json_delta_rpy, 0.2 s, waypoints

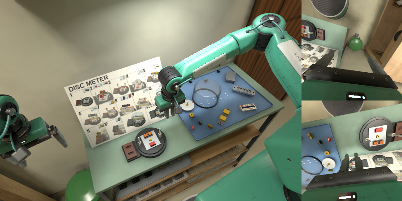R 496 -13 113, 0 0 -100, 8 100 0, 18. L 479 442 272, -1 -1 -100, 0 100 -1, 110. Base. Camera 109 242 763, 59 -26 -76, -48 -87 -7

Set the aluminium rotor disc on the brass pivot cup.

{"right": {"position": {"x": 18.6, "y": -46.9, "z": -12.6}, "rotation": {"roll": -0.2, "pitch": 0.1, "yaw": 0.0}}, "left": {"position": {"x": -0.3, "y": 0.7, "z": -0.3}}}
